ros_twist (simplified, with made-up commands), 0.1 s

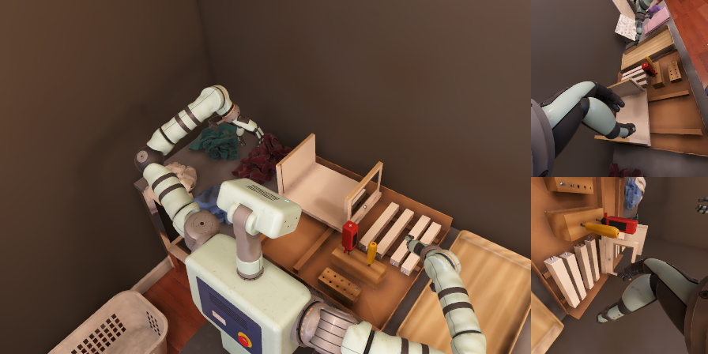R 526 -264 261, 76 -3 -65, 2 100 -2, 72, tips 13 -2 105, 18 80 106, 4 84 105. L 412 340 478, 0 0 -100, -58 82 0, 34, tips 13 -16 104, 17 -62 105, 3 -63 105. Base. Camera -336 -485 1373, 50 52 -69, 65 -75 -9

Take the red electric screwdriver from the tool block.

right_twist: {linear: {x: -0.178, y: -0.038, z: -0.146}, angular: {x: -0.28, y: -0.11, z: 0.11}}
right_gripper: {position: 0.067}
right_thumb: {thumb_x: 0.000, thumb_y: 0.029, thumb_z: 0.004}
right_index: {index_x: -0.001, index_y: -0.025, index_z: 0.003}
right_middle: {middle_x: 0.000, middle_y: -0.010, middle_z: 0.000}
left_twist: {linear: {x: 0.000, y: 0.000, z: 0.000}, angular: {x: 0.00, y: 0.00, z: 0.00}}
left_gripper: {position: 0.034}
left_thumb: {thumb_x: 0.000, thumb_y: 0.000, thumb_z: 0.000}
left_index: {index_x: 0.000, index_y: 0.000, index_z: 0.000}
left_middle: {middle_x: 0.000, middle_y: 0.000, middle_z: 0.000}
cmd_vel: {linear: {x: 0.000, y: 0.000}, angular: {z: 0.00}}
